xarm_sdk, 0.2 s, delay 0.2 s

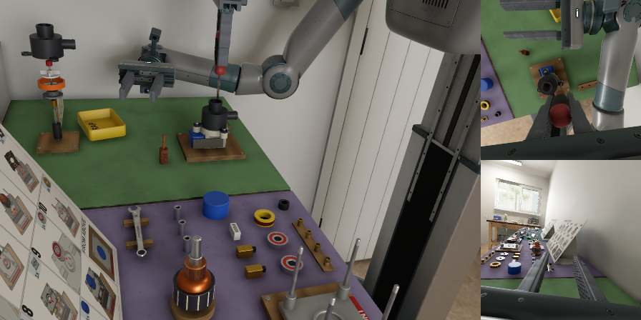R 655 -155 154, 26 97 0, 97 -26 0, 50. L 458 -221 214, 0 0 -100, -14 -99 0, 29. Base. Camera 734 712 484, -31 -82 -48, -95 30 10
right.set_servo_cartesian([655.2, -155.4, 154.1, -88.9, -89.8, -15.9])
right.set_gripper_position(334)
left.set_servo_cartesian([457.8, -220.6, 214.4, -179.8, 0.0, -8.0])
left.set_gripper_position(191)
base.move(0.0, 0.0, 0.0)

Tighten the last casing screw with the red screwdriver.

right.set_servo_cartesian([655.2, -155.3, 154.0, -91.1, -89.8, -13.7])
left.set_servo_cartesian([457.7, -221.0, 203.7, -180.0, 0.1, 5.5])
left.set_gripper_position(0)
base.move(0.1, -0.1, 0.0)
